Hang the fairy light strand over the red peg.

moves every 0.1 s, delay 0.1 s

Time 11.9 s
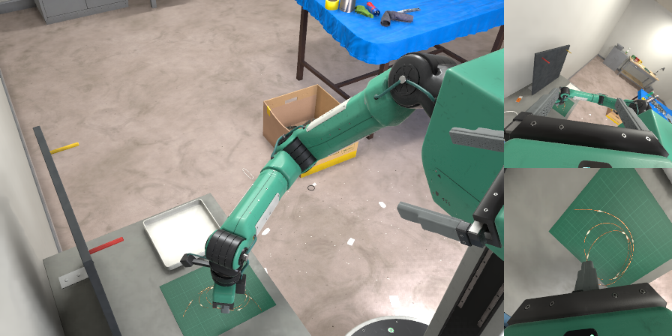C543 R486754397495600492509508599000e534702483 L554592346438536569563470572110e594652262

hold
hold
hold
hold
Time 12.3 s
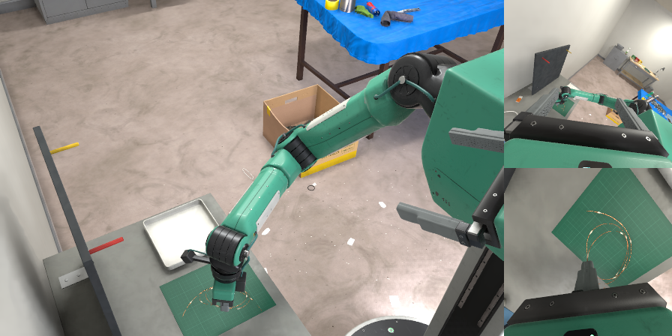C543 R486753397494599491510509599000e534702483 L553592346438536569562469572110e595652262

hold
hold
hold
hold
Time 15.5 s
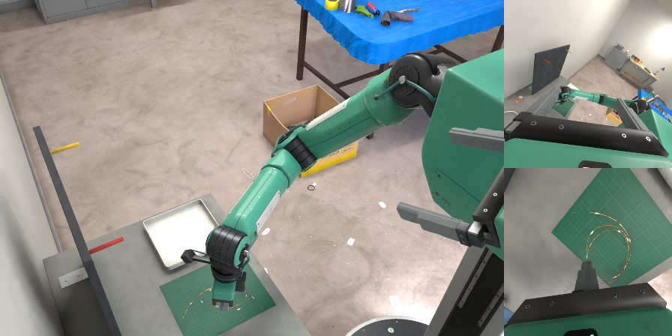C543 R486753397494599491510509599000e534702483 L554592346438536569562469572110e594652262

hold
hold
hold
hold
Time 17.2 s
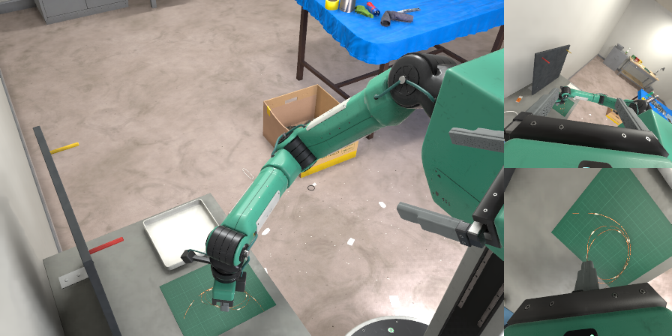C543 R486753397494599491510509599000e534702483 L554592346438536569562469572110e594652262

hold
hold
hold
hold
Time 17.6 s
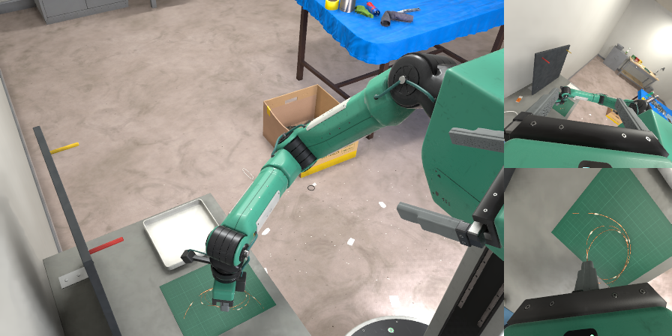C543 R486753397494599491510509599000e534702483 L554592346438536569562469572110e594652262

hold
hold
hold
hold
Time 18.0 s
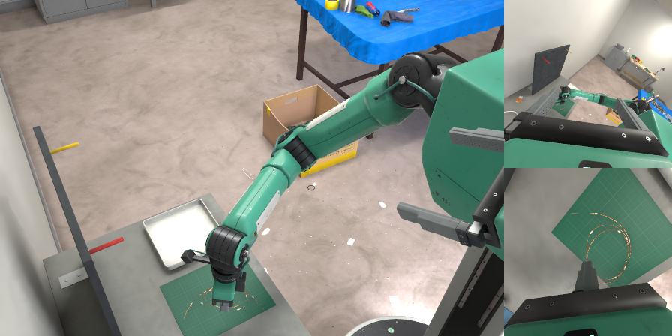C543 R486753397494599491510509599000e534702483 L554592346438536569562469572110e594652262

hold
hold
hold
hold
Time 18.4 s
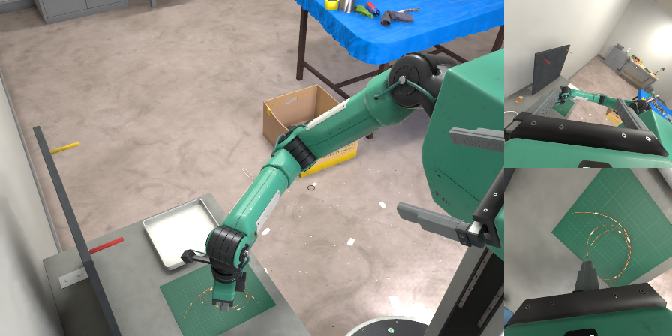C543 R486753397494599491510509599000e534702483 L554592346438536569562469572110e594652262

hold
hold
hold
hold
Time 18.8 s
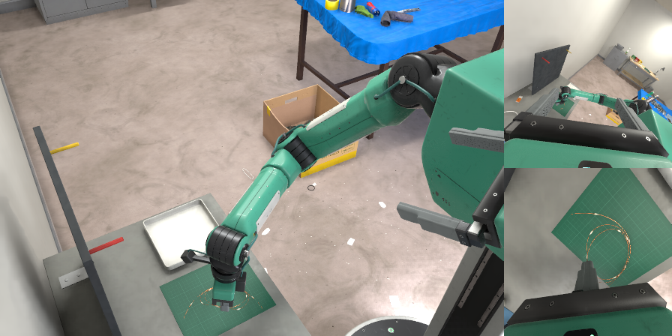C543 R486753397494599491510509599000e534702483 L554592346438536569562469572110e594652262

R500488499498502501500
R499477498496504502500
R497468497495505503500
R497463496494507503500
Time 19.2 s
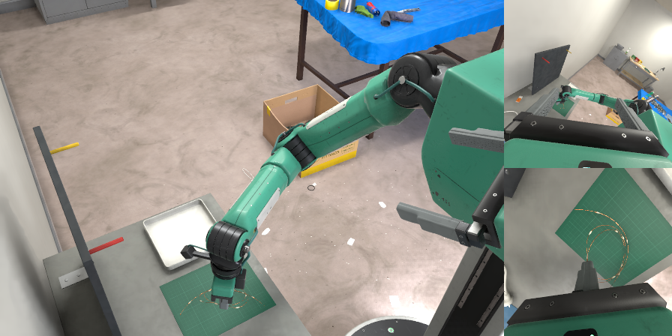C543 R485748396493599489512512599000e533702484 L553592346438536569562469572110e594652262

R495457495491509504500
R494454494489511505500
R493454494488512506500e502501501
R492455493488512507500
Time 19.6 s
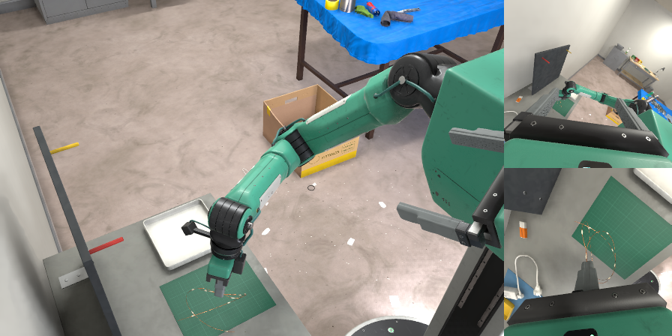C543 R483734395486597480521522595000e533700487 L553592346438536569563469572110e595652262

R492457493488512507500
R491457493488512507500
R491459493488512506500
R491459492488512506500
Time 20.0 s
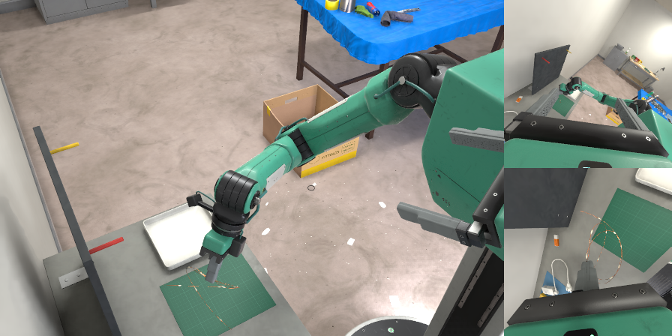C543 R479713392471589466535543583000e534701486 L554592346438536569562469572110e594652262

R490460492488512507500
R489459493488513507500
R489457493488513507500
R488457491488512507500
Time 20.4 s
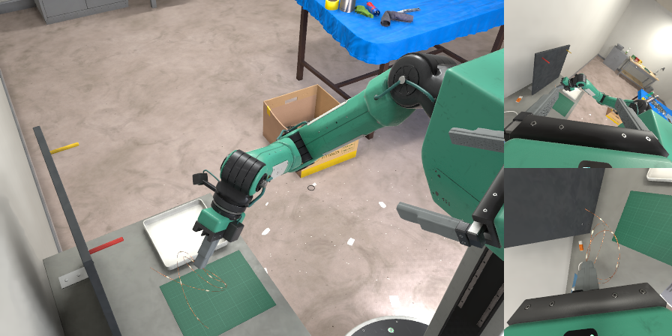C543 R475698389458581459543558569000e533702482 L553592346438536569562469572110e594652262

R486455491488512507500
R485453490488512506500
R485452490489511506500
R485454490490510506500
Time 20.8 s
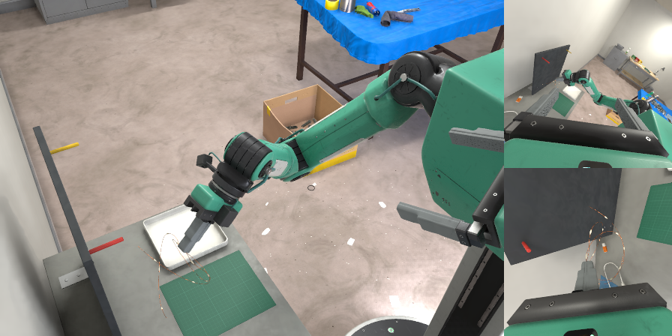C543 R469680385443568455548573549000e529702473 L554592346438536569562469572110e594652262

R486458490493507504500e479486478
R487463491495505503500e473477490
R490469493e475475495
R492475494e478477498
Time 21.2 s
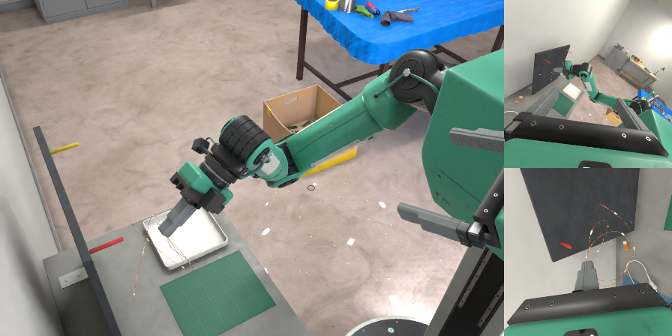C543 R462660380432558455548581533000e520696465 L554592346438536569562469572110e594652262

R494481495e483479500
R496487497e487484501
R499492499e493491501
hold
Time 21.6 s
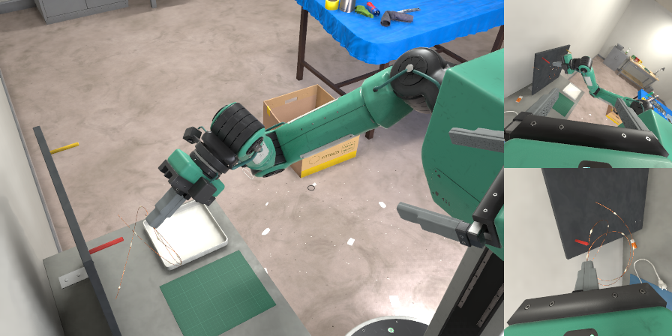C543 R459652378432557455548582532000e512688465 L554592346438536569562469572110e594652262

hold
hold
hold
hold
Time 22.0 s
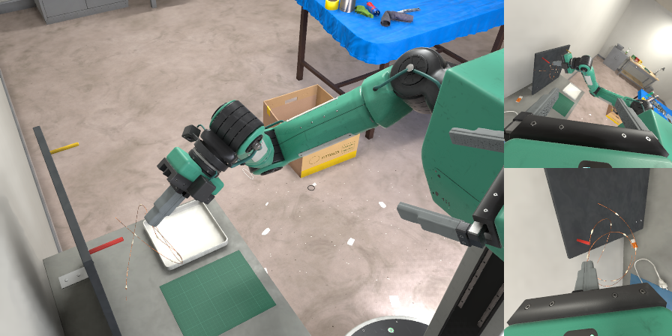C543 R459651378432557455548582532000e512687465 L554592346438536569562469572110e594652262

hold
hold
R501499500
hold
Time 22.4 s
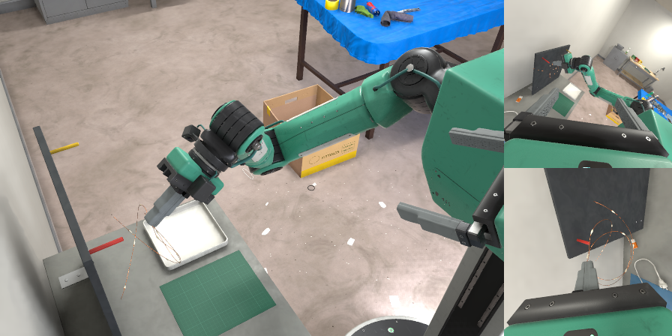C543 R458651378432557455548582532000e512687465 L554592346438536569562469572110e594652262

hold
hold
hold
hold
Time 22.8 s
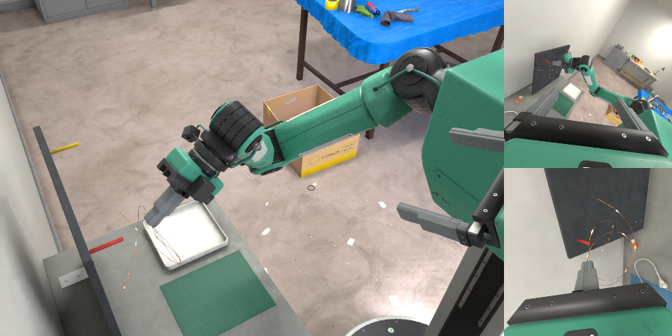C543 R458652378432557455548582532000e512687465 L553592346438536569562469572110e594652262

hold
hold
hold
hold
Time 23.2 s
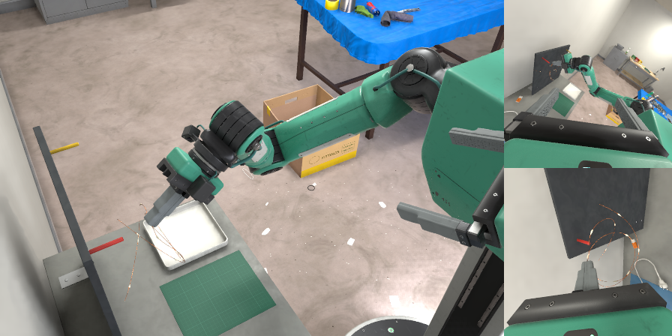C543 R458651378432557455548582532000e512687465 L554592346438536569562469572110e594652262

hold
hold
hold
hold
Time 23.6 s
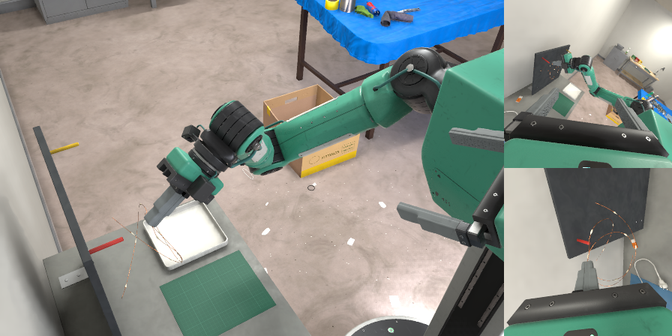C543 R458651378432557455548582532000e512687465 L554592346438536569562469572110e594652262

hold
hold
hold
hold
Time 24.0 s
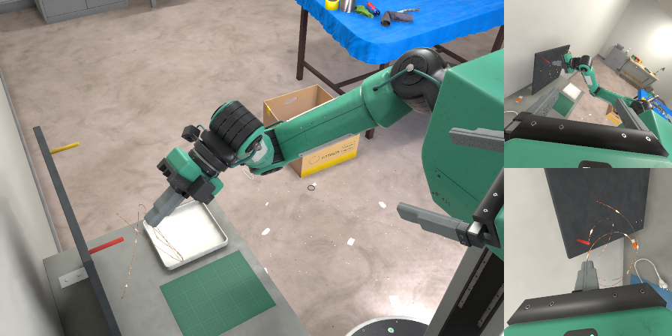C543 R458651378432557455548582532000e512687465 L554592346438536569562469572110e594652262

hold
hold
hold
hold
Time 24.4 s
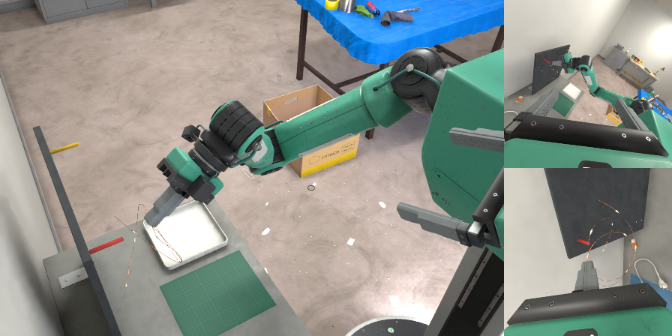C543 R458651378432557455548582532000e512687465 L554592346438536569562469572110e594652262

hold
hold
hold
hold
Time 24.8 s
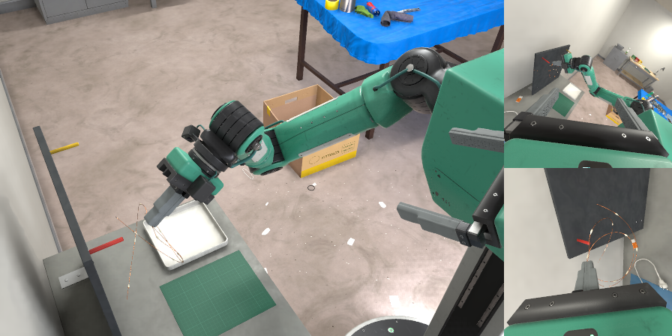C543 R458651378432557455548582532000e512687465 L554592346438536569562469572110e594652262

hold
hold
hold
hold
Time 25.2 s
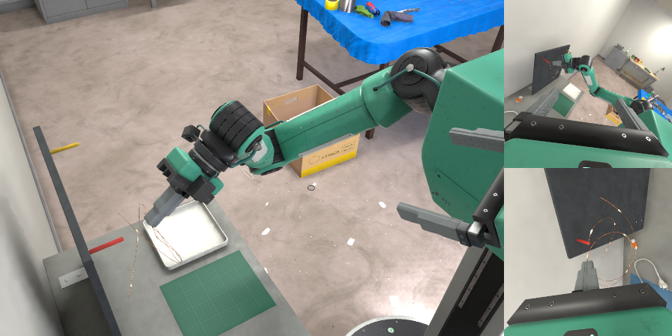C543 R458651378432557455548582532000e512687465 L554592346438536569562469572110e594652262

hold
hold
hold
hold
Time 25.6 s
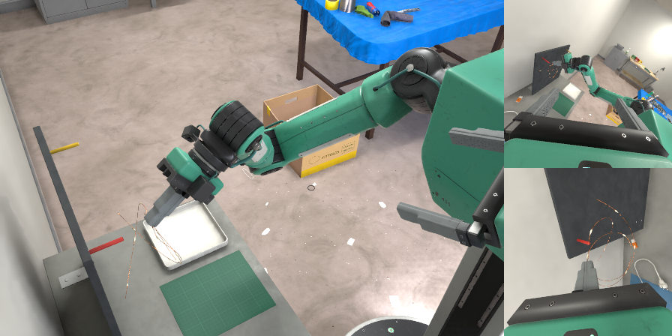C543 R458651378432557455548582532000e512687465 L554592346438536569562469572110e594652262

hold
hold
hold
hold
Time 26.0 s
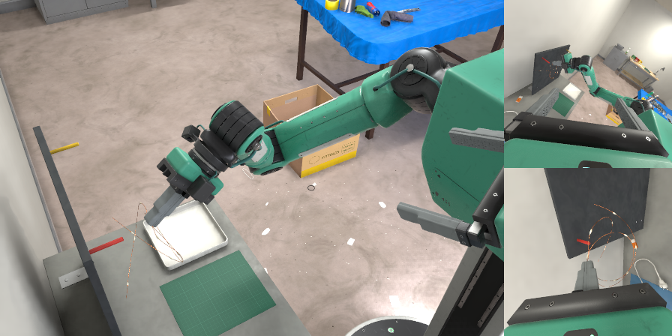C543 R458651378432557455548582532000e512687465 L554592346438536569562469572110e594652262

hold
hold
hold
hold
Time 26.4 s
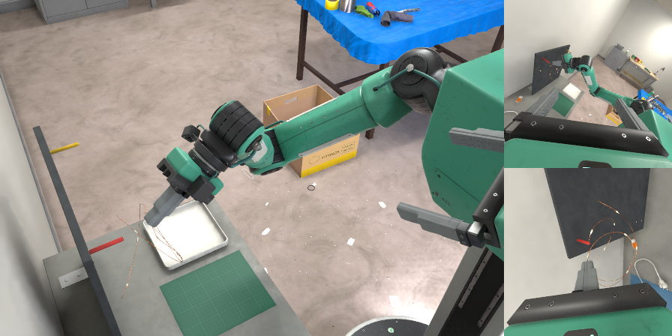C543 R458651378432557455548582532000e512687465 L554592346438536569562469572110e594652262

hold
hold
hold
hold
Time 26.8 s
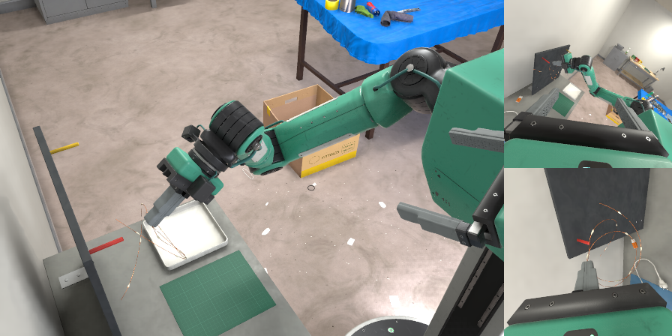C543 R458651378432557455548582532000e512687465 L554592346438536569562469572110e594652262

hold
hold
hold
hold
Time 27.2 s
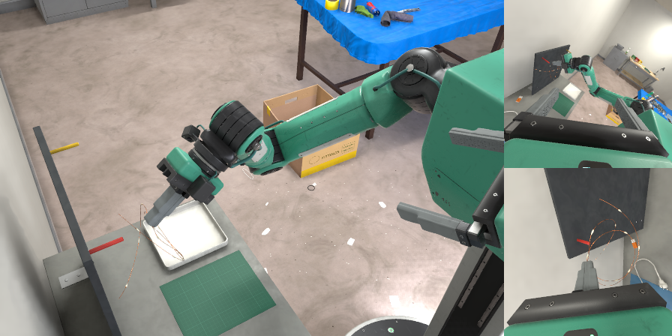C543 R458651378432557455548582532000e512687465 L554592346438536569562469572110e594652262

hold
hold
hold
hold
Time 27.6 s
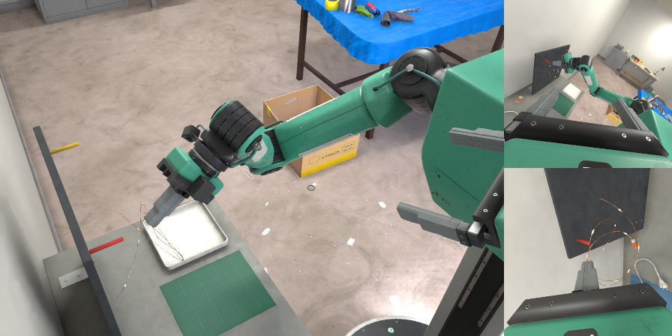C543 R458651378432557455548582532000e512687465 L554592346438536569562469572110e594652262

hold
hold
hold
hold
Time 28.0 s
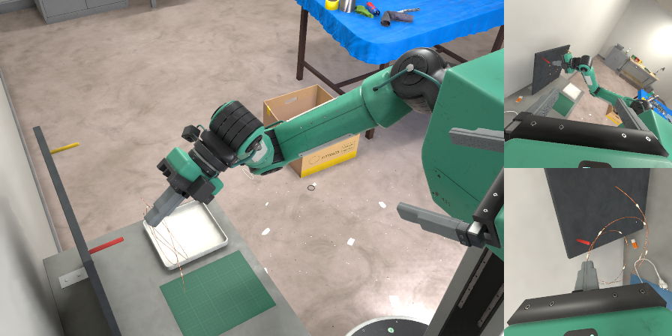C543 R458651378432557455548582532000e512687465 L554592346438536569562469572110e594652262

hold
hold
hold
hold
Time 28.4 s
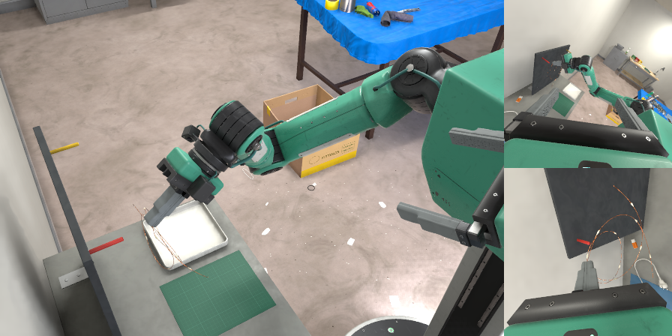C543 R458651378432557455548582532000e512687465 L554592346438536569562469572110e594652262

hold
hold
hold
hold
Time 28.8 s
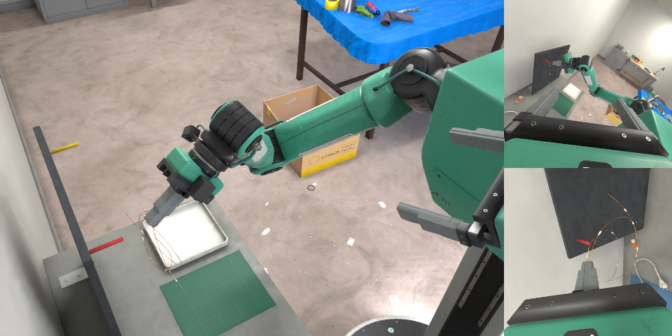C543 R458651378432557455548582532000e512687465 L554592346438536569562469572110e594652262

hold
hold
hold
hold
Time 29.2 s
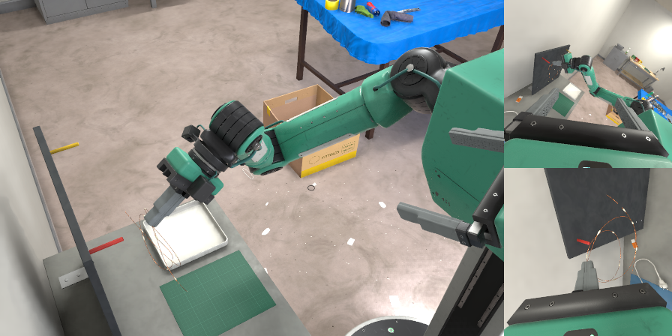C543 R458651378432557455548582532000e512687465 L554592346438536569562469572110e594652262

hold
hold
hold
hold
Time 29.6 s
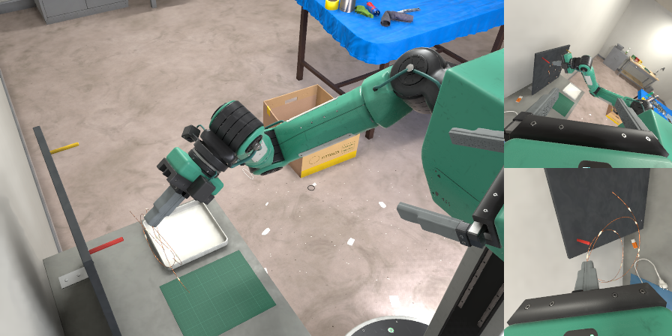C543 R458651378432557455548582532000e512687465 L554592346438536569562469572110e594652262

hold
hold
hold
hold
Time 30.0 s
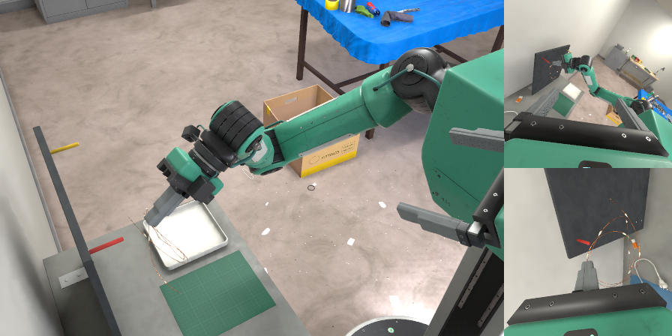C543 R458651378432557455548582532000e512687465 L554592346438536569562469572110e594652262

hold
hold
hold
hold
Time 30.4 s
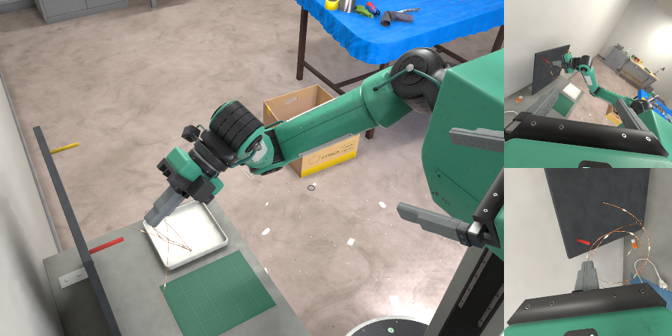C543 R458651378432557455548582532000e512687465 L554592346438536569562469572110e594652262

hold
hold
hold
hold
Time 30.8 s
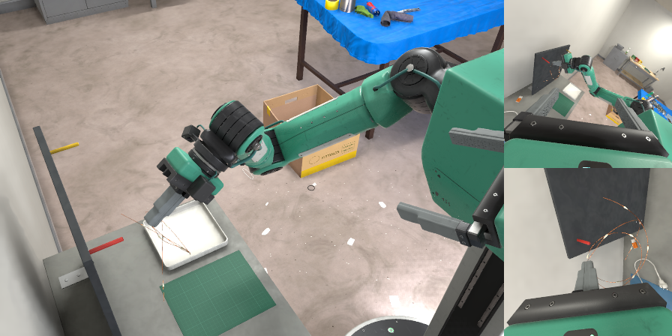C543 R458651378432557455548582532000e512687465 L554592346438536569562469572110e594652262

hold
hold
hold
hold
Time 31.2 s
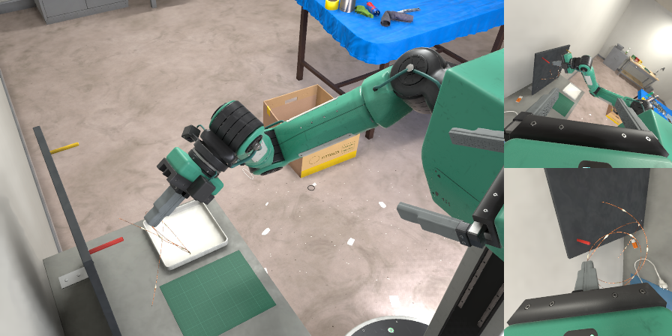C543 R458651378432557455548582532000e512687465 L554592346438536569562469572110e594652262

hold
hold
hold
hold
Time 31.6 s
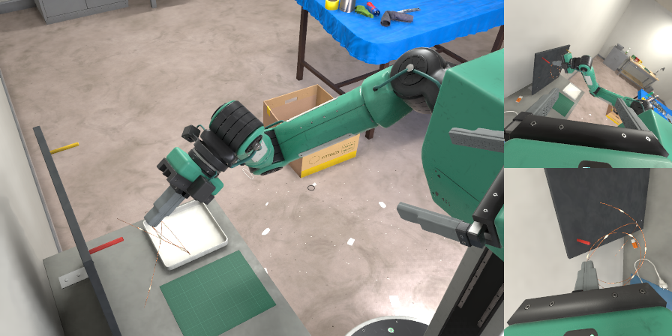C543 R458651378432557455548582532000e512687465 L554592346438536569562469572110e594652262

hold
hold
hold
hold
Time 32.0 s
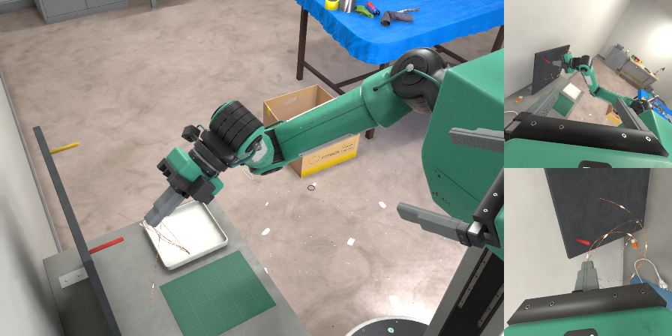C543 R458651378432557455548582532000e512687465 L554592346438536569562469572110e594652262

hold
hold
hold
hold
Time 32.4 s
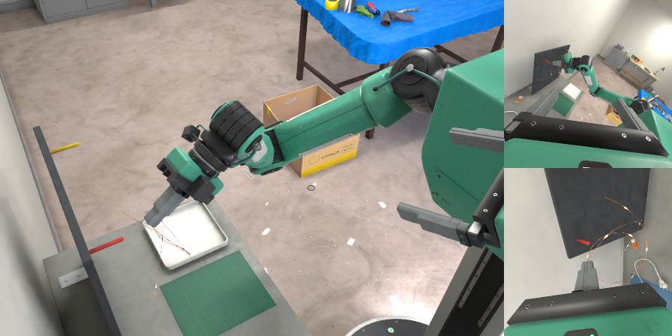C543 R458651378432557455548582532000e512687465 L554592346438536569562469572110e594652262

hold
hold
hold
hold
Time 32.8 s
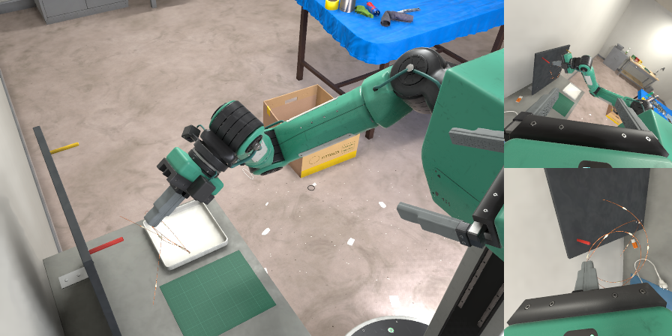C543 R458651378432557455548582532000e512687465 L554592346438536569562469572110e594652262

hold
hold
hold
hold
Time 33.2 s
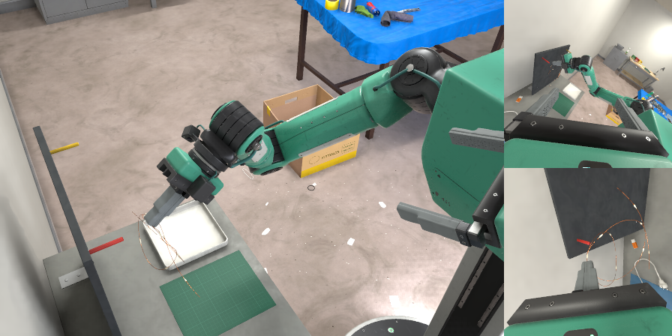C543 R458651378432557455548582532000e512687465 L554592346438536569562469572110e594652262

hold
hold
hold
hold
